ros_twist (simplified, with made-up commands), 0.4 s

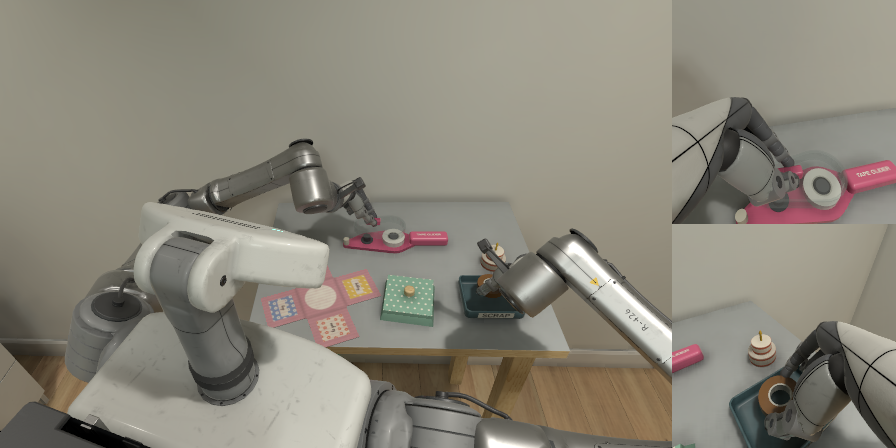R 518 -300 53, 31 43 -85, 79 -61 -2, 32, tips 13 16 134, 16 79 135, 7 48 68, -11 46 60. L 628 -12 74, 20 -52 -83, -94 -34 -1, 2, tips 16 -34 134, 18 -56 136, 7 -48 68, -11 -45 61. Camera -146 -220 732, 71 28 -65, 33 -94 -5

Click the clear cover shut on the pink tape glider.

right_twist: {linear: {x: 0.000, y: -0.001, z: 0.000}, angular: {x: 0.00, y: 0.00, z: 0.00}}
right_gripper: {position: 0.017}
right_thumb: {thumb_x: 0.000, thumb_y: 0.000, thumb_z: 0.000}
right_index: {index_x: 0.000, index_y: 0.000, index_z: 0.000}
right_middle: {middle_x: 0.000, middle_y: 0.000, middle_z: 0.000}
right_ring: {ring_x: 0.000, ring_y: 0.000, ring_z: 0.000}
left_twist: {linear: {x: -0.007, y: -0.019, z: -0.010}, angular: {x: 0.00, y: 0.00, z: 0.03}}
left_gripper: {position: 0.000}
left_thumb: {thumb_x: 0.000, thumb_y: 0.000, thumb_z: 0.000}
left_index: {index_x: 0.000, index_y: 0.000, index_z: 0.000}
left_middle: {middle_x: 0.000, middle_y: 0.000, middle_z: 0.000}
left_ring: {ring_x: 0.000, ring_y: -0.003, ring_z: 0.000}
